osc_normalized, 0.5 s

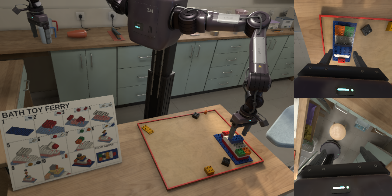R 512 -368 362, 0 0 -100, 0 -100 0, 110. L 190 637 102, 0 0 -100, 82 -58 0, 66. Base. Camera 1053 685 779, -68 -46 -57, -60 79 8

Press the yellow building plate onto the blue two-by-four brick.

[0.001, -0.002, -0.001, 0.000, 0.000, 0.000, -1.00, 0.300, -0.629, -0.019, 0.001, 0.003, 0.197, 0.44, 0.000, 0.000, 0.000]
